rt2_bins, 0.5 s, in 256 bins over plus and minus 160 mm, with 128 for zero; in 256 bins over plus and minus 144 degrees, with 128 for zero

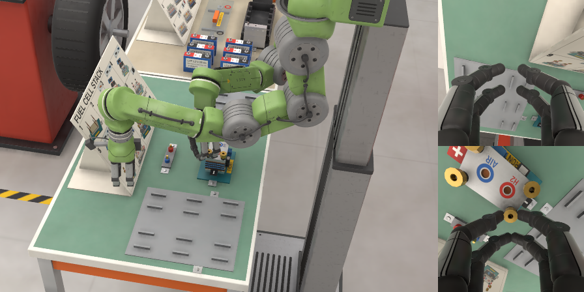R 307 112 91, -1 0 -100, -62 78 0, 14, tips 18 -15 146, 18 15 146, -18 6 143, -18 -5 143. L 491 289 128, 0 0 -100, 21 -98 0, 17, tips 18 17 147, 18 -16 147, -18 -16 147, -18 16 147. Base. Camera 117 1385 1296, 8 -73 -67, -99 -16 5

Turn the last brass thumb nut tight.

0 129 114 127 128 128 76 255 127 127 128 128 129 129 128 129 129 128 127 129 128 128 128 128 128 128 221 128 128 128 128 128 128 128 128 128 128 128 128 128 128 128
